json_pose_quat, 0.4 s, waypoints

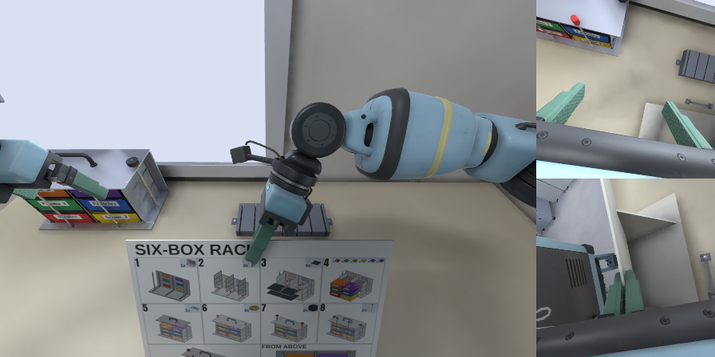R 314 22 275, -46 42 -78, 86 0 -51, 3. L 391 340 333, 38 0 -93, -1 -100 0, 110. Base. Head 0 44. Camera 150 0 597, 72 0 -69, 0 -100 0
{"right": {"position": [0.314, 0.022, 0.275], "rotation": [0.328, -0.705, -0.628, 0.034], "gripper": 0.003}, "left": {"position": [0.391, 0.340, 0.333], "rotation": [0.001, -0.981, 0.004, -0.191], "gripper": 0.110}, "base": [0.000, 0.000, 0.000], "head": [-0.001, 0.768]}

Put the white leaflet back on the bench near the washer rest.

{"right": {"position": [0.314, 0.022, 0.252], "rotation": [0.331, -0.706, -0.625, 0.037], "gripper": 0.004}, "left": {"rotation": [0.000, -0.981, 0.009, -0.192]}, "head": [-0.003, 0.768]}
